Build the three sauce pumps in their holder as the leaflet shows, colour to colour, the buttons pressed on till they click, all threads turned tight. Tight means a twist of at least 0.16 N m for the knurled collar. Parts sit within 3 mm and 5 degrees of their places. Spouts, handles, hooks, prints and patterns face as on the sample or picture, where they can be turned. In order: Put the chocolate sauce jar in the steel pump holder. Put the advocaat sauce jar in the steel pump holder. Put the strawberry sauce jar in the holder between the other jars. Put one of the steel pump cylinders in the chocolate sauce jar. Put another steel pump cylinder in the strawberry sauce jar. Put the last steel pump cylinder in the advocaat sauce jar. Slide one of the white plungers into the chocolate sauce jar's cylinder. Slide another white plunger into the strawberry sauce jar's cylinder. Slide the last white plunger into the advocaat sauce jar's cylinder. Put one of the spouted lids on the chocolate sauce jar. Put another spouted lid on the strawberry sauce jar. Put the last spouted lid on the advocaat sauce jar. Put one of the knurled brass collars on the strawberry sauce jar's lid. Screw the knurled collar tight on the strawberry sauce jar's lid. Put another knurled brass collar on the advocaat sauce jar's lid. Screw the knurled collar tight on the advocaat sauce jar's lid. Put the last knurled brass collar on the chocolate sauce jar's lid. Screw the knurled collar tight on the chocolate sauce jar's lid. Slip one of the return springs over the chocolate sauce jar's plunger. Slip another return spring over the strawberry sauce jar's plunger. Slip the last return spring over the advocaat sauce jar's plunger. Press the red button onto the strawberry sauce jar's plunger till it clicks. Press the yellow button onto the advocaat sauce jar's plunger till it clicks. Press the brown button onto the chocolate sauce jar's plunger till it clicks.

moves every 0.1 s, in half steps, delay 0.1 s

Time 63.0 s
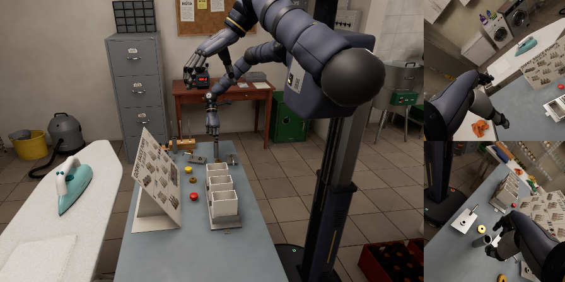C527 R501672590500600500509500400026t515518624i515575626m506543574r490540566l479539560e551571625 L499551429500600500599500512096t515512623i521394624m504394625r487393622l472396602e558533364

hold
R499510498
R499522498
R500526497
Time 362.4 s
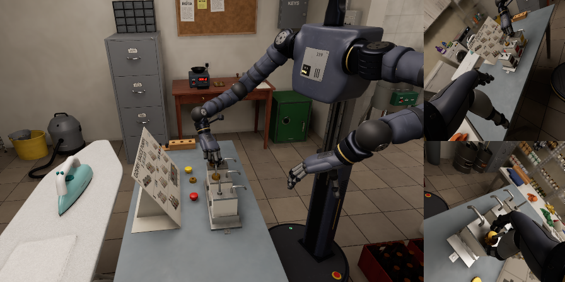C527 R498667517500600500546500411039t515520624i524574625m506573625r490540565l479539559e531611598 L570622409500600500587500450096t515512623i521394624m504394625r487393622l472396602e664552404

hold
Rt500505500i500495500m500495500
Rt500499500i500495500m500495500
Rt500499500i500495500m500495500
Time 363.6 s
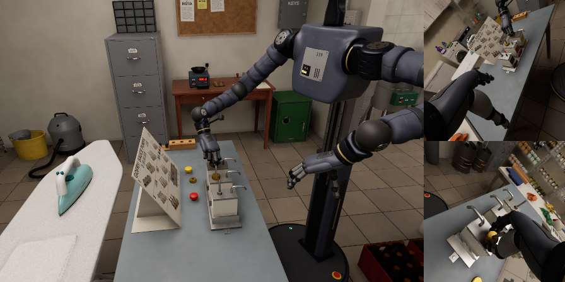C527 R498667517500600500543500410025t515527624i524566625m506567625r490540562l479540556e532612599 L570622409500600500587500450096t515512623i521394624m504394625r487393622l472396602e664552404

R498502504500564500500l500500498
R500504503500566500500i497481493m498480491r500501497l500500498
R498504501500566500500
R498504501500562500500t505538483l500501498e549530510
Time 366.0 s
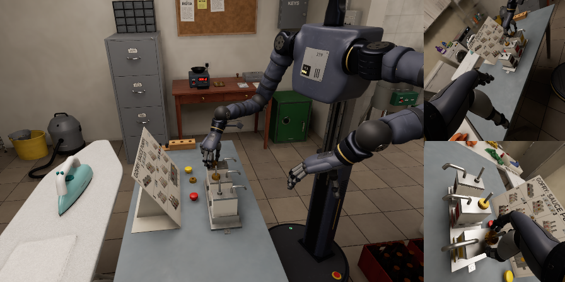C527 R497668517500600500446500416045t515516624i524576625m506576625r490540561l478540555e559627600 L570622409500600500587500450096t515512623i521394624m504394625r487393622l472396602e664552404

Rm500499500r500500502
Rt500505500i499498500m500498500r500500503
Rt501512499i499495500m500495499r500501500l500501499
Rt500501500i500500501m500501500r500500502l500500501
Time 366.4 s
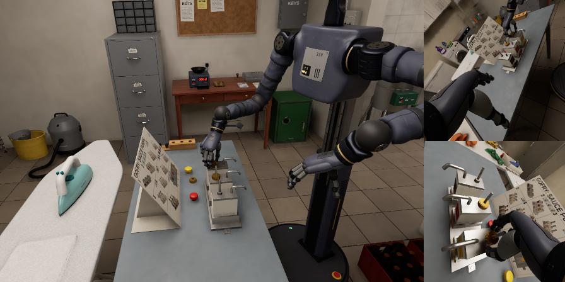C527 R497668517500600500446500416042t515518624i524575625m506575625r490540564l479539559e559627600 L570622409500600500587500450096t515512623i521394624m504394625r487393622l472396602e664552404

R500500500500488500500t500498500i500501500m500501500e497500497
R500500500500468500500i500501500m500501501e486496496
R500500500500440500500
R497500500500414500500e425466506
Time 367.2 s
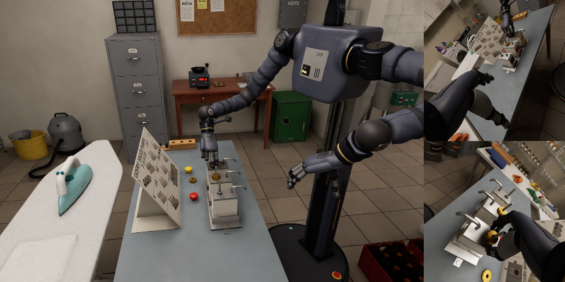C527 R497667517500600501524501403039t515520624i523574625m506573625r490540566l479539560e540619598 L570622409500600500587500450096t515512623i521394624m504394625r487393622l472396602e664552404

R502496499500448500500
R500498500500476500500
R501500502
hold
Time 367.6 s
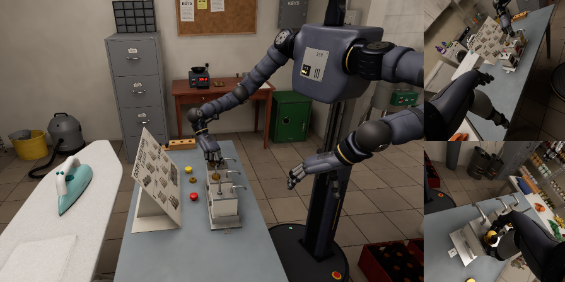C527 R497667517500600501561500421039t515520624i523574625m506574626r490540566l479539560e532614591 L570622408500600500587500450096t515512623i521394624m504394625r487393622l472396602e664552404

hold
Rt500505500i500495500m500494500
hold
Ri500495500m500494500
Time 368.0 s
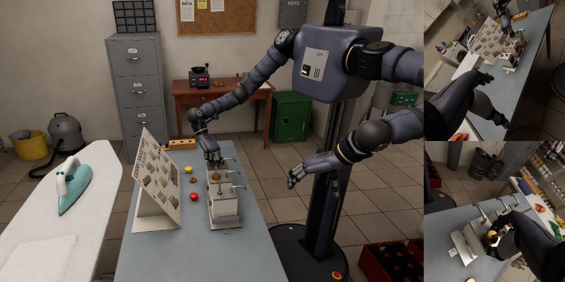C527 R497667517500600501561500421037t515520624i523573625m506572626r490540566l479539560e532613591 L570622409500600500587500450096t515512623i521394624m504394625r487393622l472396602e664552404

Rt500503500i500495500
Rt500500501i501500500m500500499
Rt501511498i500495499m500494498r500500499l500500499
Rt502525492i498489496m499487495r500500497l501500497
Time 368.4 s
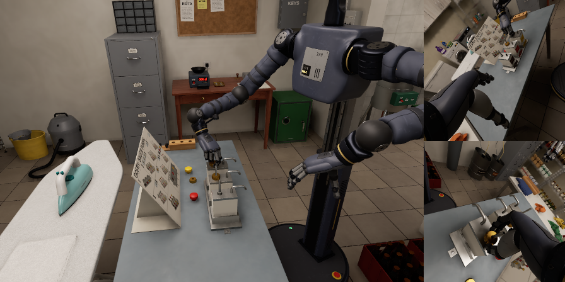C527 R497667517500600501561500421030t515524625i524569626m506568625r490540566l479539560e532614591 L570622409500600500587500450096t515512623i521394624m504394625r487393622l472396602e664552404

Rt504535486i497482494m499482493
R500500500500514500500r500500497l501500497
R500502500500536500500t504535485i498480494m500481492r500500497l501500497
R501504502500554500500t504537483i498479493m499480491r500500497
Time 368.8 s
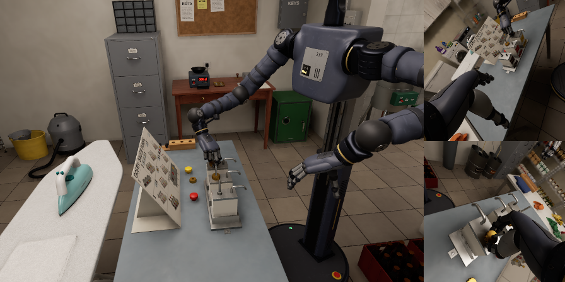C527 R497667517500600501555500416025t515527624i523567625m506566625r490540562l479539556e533614592 L570622409500600500587500450096t515512623i521394624m504394625r487393622l472396602e664552404

R503504503500564500500r500500497l500500498
R501504502500566500500r500501497l500500498
R501504502500566500500t507537484l500501498
R501504502500562500500
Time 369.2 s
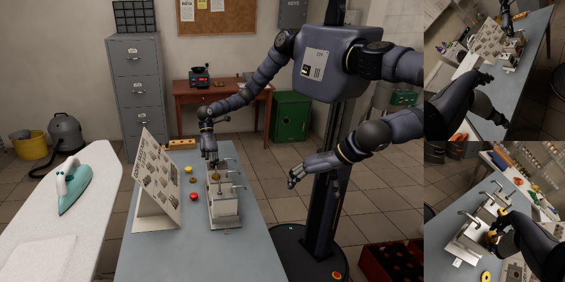C527 R497667517501600500512500401024t513527624i524567625m504565625r491540559l479539553e541618599 L570622409500600500587500450096t515512623i521394624m504394625r487393622l472396602e664552404

R501504502500558500500t508537483m501481492r499501498l500501499
R500502500501550502500
R498502501501544502500
R498502501500532500500t511537483r500502499l500501499
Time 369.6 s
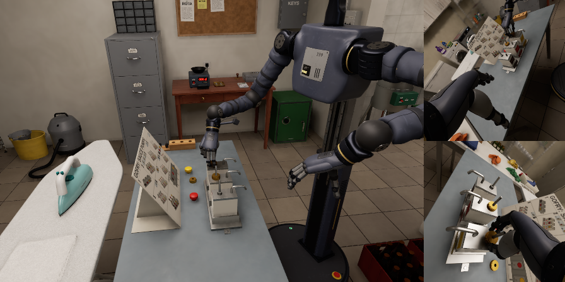C527 R497667517500600500472500404024t510527623i525565625m506566625r490541557l479540552e550623603 L570622409500600500587500450096t515512623i521394624m504394625r487393622l472396602e664552404

hold
R498502501t513538483l500501499
hold
Rt514538483m499480491
Rt508520494i497490497m500489496
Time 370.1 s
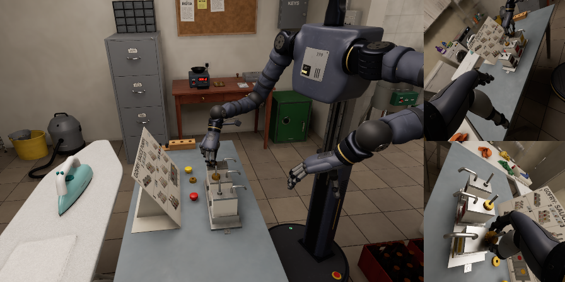C527 R497667517500600499463499407024t509527623i525565625m506566625r490543556l478542551e554625602 L570622409500600500587500450096t515512623i521394624m504394625r487393622l472396602e664552404

Rt499500500i500499500m500499500
Rt500499500i500501500m500501500
Rt500498500i500503500m500502500
Rt500497500i500504500m500503500
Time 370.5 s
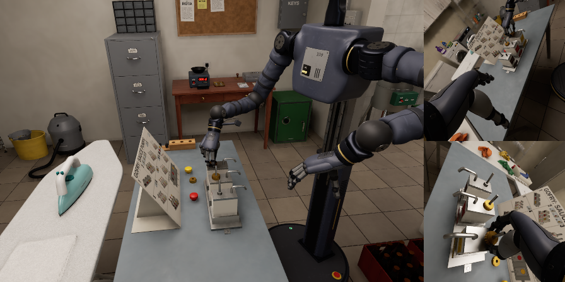C527 R497667517500600500463500407028t509525624i526567625m507568626r490543556l478542551e554625602 L570622408500600500587500450096t515512623i521394624m504394625r487393622l472396602e664552404

R501502502500502500500t502492500i500508500m500507500r500499502l500499501
R500500500t504493500i499508500m500508499r500497503l501497503
Rt504496500i498504500m499508499r500498506l501498505
Rt503499501r500499504
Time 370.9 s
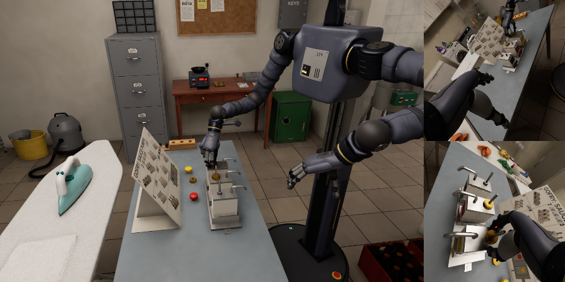C527 R497668517500600500462500408043t512518624i525575625m507575625r490541558l478539553e554625602 L570622409500600500587500450096t515512623i521394624m504394625r487393622l472396602e664552404

Rm500500501l500500502
Rt502501500m500498500r500500502l500500502
Rt501501500m500498500r500500502
Rr500500502
Rr500500502l501500502
Rr500500502
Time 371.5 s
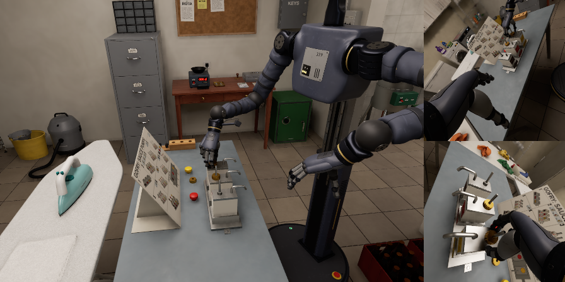C527 R497667517500600500462500408042t514518624i524575625m506576625r490540564l478539557e554625602 L570622409500600500587500450096t515512623i521394624m504394625r487393622l472396602e664552404

R500500500500486500500t501503500i500499500r500500502
R500500500500464500500t501510498i500495499m500496499r500500499l500500499
R500500500502436499500t501503500i500499500m500499500r500500501l500500501
R500502500502406499500t501510498i499495499m500495499r500500499l500500499
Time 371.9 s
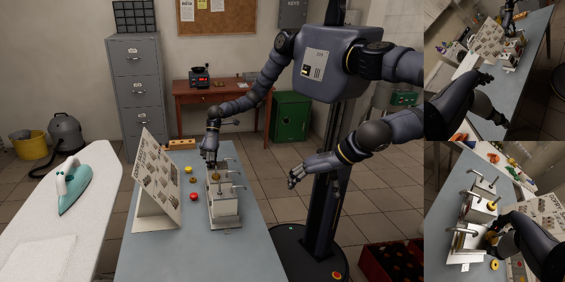C527 R498668517500600500480500402035t515524624i524572625m506574624r490540565l479539558e551623602 L570622409500600500587500450096t515512623i521394624m504394625r487393622l472396602e664552404

R497498500500400500500t500495501i500502501m500500501r500500501l500500501
R497496500499414498500
R500496497499442498500t499492501
R502498499499474498500t499497500
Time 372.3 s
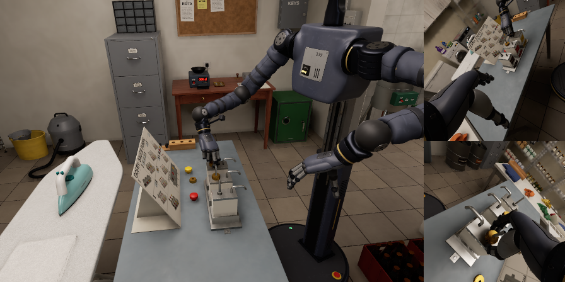C527 R497667517500600500544500410038t515521624i524574626m506573625r490540566l479539559e535615597 L570622409500600500587500450096t515512623i521394624m504394625r487393622l472396602e664552404

R501500502500492500500
Rt500501500
hold
Rt500505500i500494500m500495500
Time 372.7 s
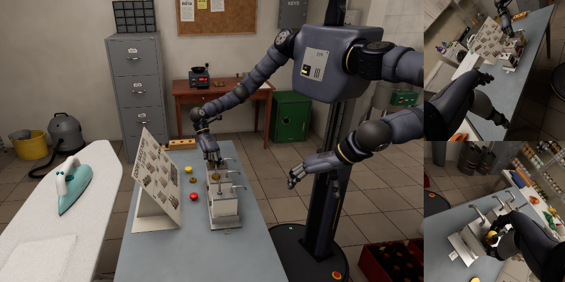C527 R497667517500600500550500414040t515519624i524574626m506574625r490540566l479539559e533614595 L570622409500600500587500450096t515512623i521394624m504394625r487393622l472396602e664552404

Rt500505500
Rt500505500i500494500m500495500
Rt500504500i500493500m500495500
Rt500499500i500499500m500495500
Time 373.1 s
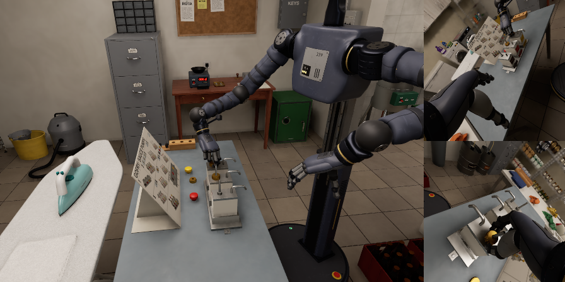C527 R497667517500600500550500414030t515524624i524569626m506569625r490540566l479539559e533614595 L570622408500600500587500450096t515512623i521394624m504394625r487393622l472396602e664552404

Rt501508498i499495498m500497498
Rt502524493i498488496m500491496r500500498l500500498
Rt504536486i498482494m500485493r500500497l501500497
R500500500500504500500t503529490i498486495m500488495
R500500500500510500500i498485495m500487495r500500497l501501497
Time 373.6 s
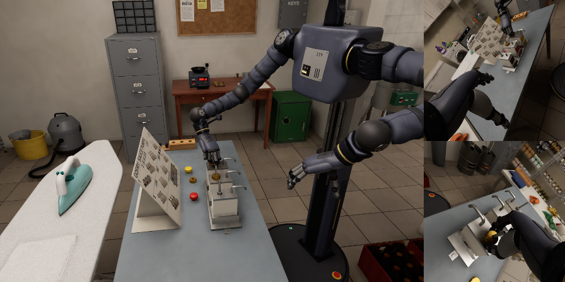C527 R497667517500600500550500413026t514526624i524567625m506566625r490540564l479539558e533614595 L570622409500600500587500450096t515512623i521394624m504394625r487393622l472396602e664552404

R500502500500514500500r500500497
R500502500500518500500t505530489i498484495l500500498
R500502500500530500500t506533487i497482494m499485493r500500497l500500498
R500502500500548500500t508537484i496481493m498482492l500500498e537522527
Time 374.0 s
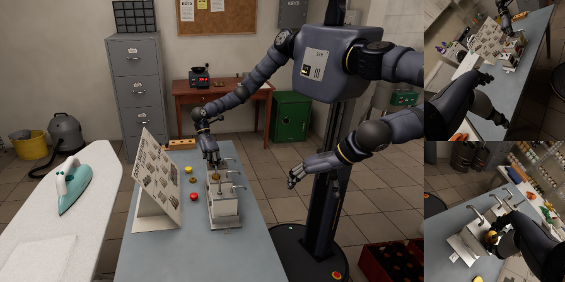C527 R497667517501600500542500409026t513526624i525566625m507567625r490540561l479540555e535615596 L570622409500600500587500450096t515512623i521394624m504394625r487393622l472396602e664552404

R500502500500558500500t510539483i496480493m498481492r500501497l500501498
R498500501500558500500t513539483l500501498
R496500501498552501500i497482494m499480491
R496502501500544500500t515538483i497484494m499479491r499501499l500501499
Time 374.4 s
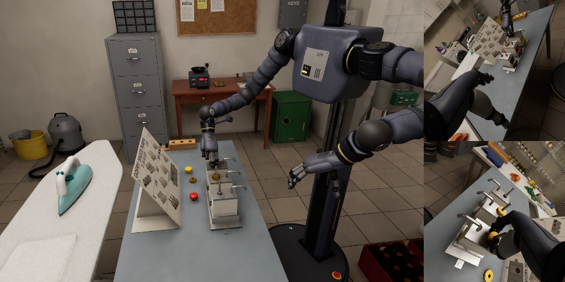C527 R498667517501600500505500400024t509527623i524563625m506568625r491541557l479540552e542619602 L570622409500600500587500450096t515512623i521394624m504394625r487393622l472396602e664552404

R496502501501532502500
hold
Rt517539482m498478490r500501499
hold
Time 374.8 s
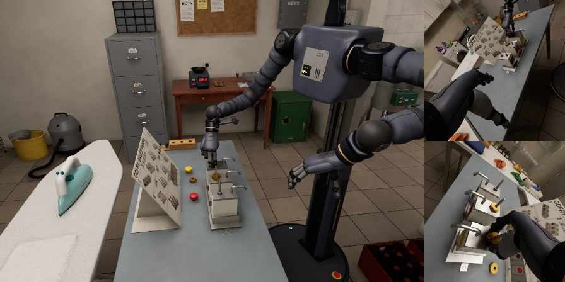C527 R498667517500600500483500401023t508527623i525562624m507568625r490542557l478541551e547621603 L570622409500600500587500450096t515512623i521394624m504394625r487393622l472396602e664552404

hold
Rt510521494i498493498m498488496
Rt499500500i500499500m500499500
Rt500498500i500501500m500501500
R494502502t501498500i500503500m500502500
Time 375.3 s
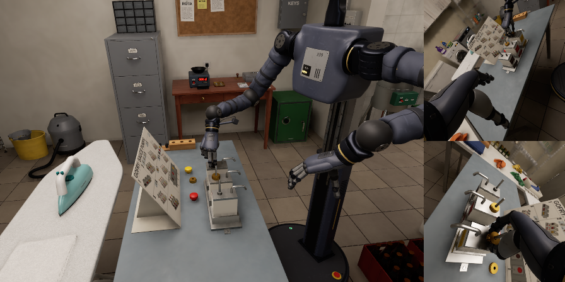C527 R498667517500600500483500401025t507526623i525562625m507569625r490542556l478541551e547621603 L570622409500600500587500450096t515512623i521394624m504394625r487393622l472396602e664552404

Rt501497500i500504500m500503500
Rt503492500i500509500m500507500r500499502l500499501
Rt505491500i500512500m499509499r500497503l501497503
Rt506495501i499511500m498508499r500498506l501498505
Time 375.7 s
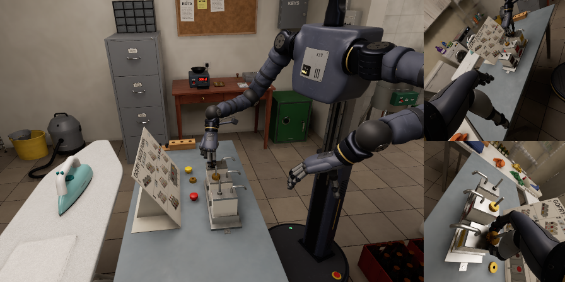C527 R497667517500600500482500402034t508522623i526568625m508573626r490542556l478541551e547621603 L570622409500600500587500450096t515512623i521394624m504394625r487393622l472396602e664552404

Rt504499501i498505501m499502500l500499503
Rt502502501i499500501m500497501r500500503l500500502
Rt501502500i499498500m500495500r500500502l500500502
Rt501501500m500496500r500500502
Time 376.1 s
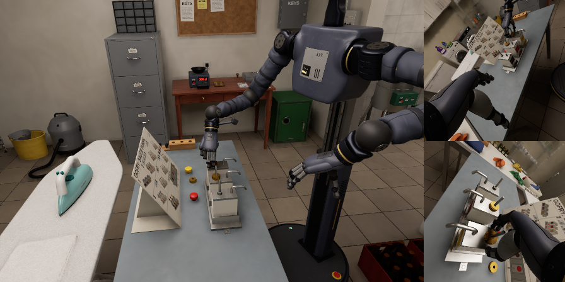C527 R497668517500600500482500402046t514517624i524577626m506579625r490540562l478539556e547621603 L570622409500600500587500450096t515512623i521394624m504394625r487393622l472396602e664552404

Ri500499500r500500502l501500502
Rr500500502l501500502
Rr500500502
R500494500
R500484500l500500501
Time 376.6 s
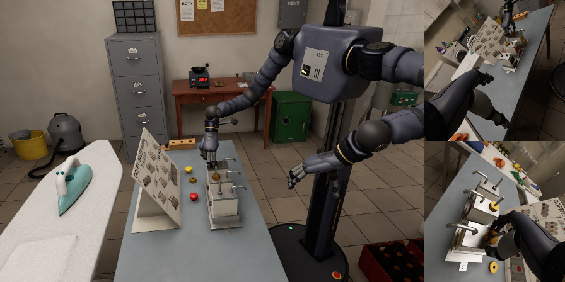C527 R497668517500600500482500402042t515518624i524575626m506575625r490540565l479539559e547621603 L570622409500600500587500450096t515512623i521394624m504394625r487393622l472396602e664552404

R500458500
R500424500
R506408521489502506500
R517410556470506517500
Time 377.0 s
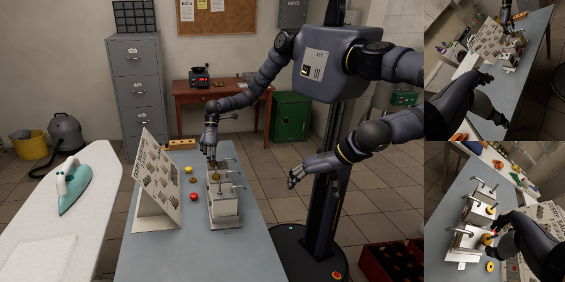C527 R497658517500600500482500402042t515518624i524575626m506575625r490540566l479539560e545620604 L570622409500600500587500450096t515512623i521394624m504394625r487393622l472396602e664552404

R527424584453508525500
R530434594444508530500
R531442593444508530500
R527448588446508528500e639472573
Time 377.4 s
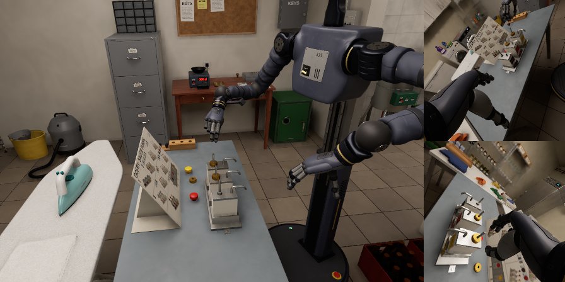C527 R501641531483594470480467408042t515518624i524575626m506575625r490540566l479539560e562616628 L570622409500600500587500450096t515512623i521394624m504394625r487393622l472396602e664552404

R520456579453508525500e642500520
R512466562467508516500e609508495
R508476542482506509500
R503490523493502503500
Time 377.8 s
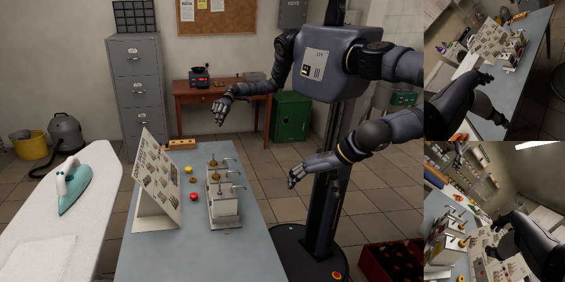C527 R506630546466575443484436425042t515518624i524575626m506575625r490540566l479539560e588613636 L570622409500600500587500450096t515512623i521394624m504394625r487393622l472396602e664552404

hold
hold
hold
hold
